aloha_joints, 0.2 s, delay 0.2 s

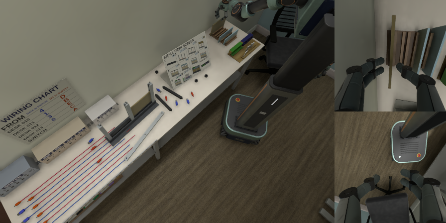R joints -49 9 120 9 -74 -85, 130 -256 84, -5 4 -100, 2 100 4, 45, tips 0 -31 145, 12 30 146, -12 30 146. L joints 21 34 59 30 -83 43, 494 534 152, 3 4 -100, -51 -86 -5, 26, tips 0 22 146, 12 -21 147, -12 -21 147. Torso joints 878. Base. Camera -1028 563 1271, 42 12 -90, 28 -96 0
[0.365, 0.595, 1.033, 0.517, -1.442, 0.751, 0.20, 0.000, 0.022, 0.146, 0.012, -0.021, 0.147, -0.012, -0.021, 0.147, -0.848, 0.153, 2.102, 0.153, -1.297, -1.486, 0.35, 0.000, -0.031, 0.145, 0.012, 0.030, 0.146, -0.012, 0.030, 0.146, 0.878, 0.000, 0.000, 0.000]

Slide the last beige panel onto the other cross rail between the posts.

[0.377, 0.580, 0.989, 0.503, -1.411, 0.736, 0.13, 0.000, 0.017, 0.145, 0.012, -0.017, 0.146, -0.012, -0.017, 0.146, -0.848, 0.153, 2.102, 0.153, -1.298, -1.486, 0.36, 0.000, -0.032, 0.145, 0.012, 0.031, 0.146, -0.012, 0.031, 0.146, 0.878, 0.000, 0.000, 0.000]
